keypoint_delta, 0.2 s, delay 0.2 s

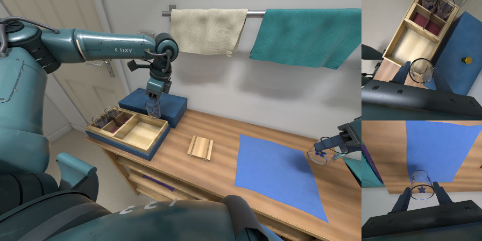R 420 276 196, 4 94 34, -99 0 11, 57. L -111 271 396, -33 94 4, 10 0 100, 57. Base. Head 22 42. Camera 435, 0 67 74, 100 0 0

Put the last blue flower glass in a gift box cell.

R477499494490500506500501496 L462498514480501473518500485 B500500500
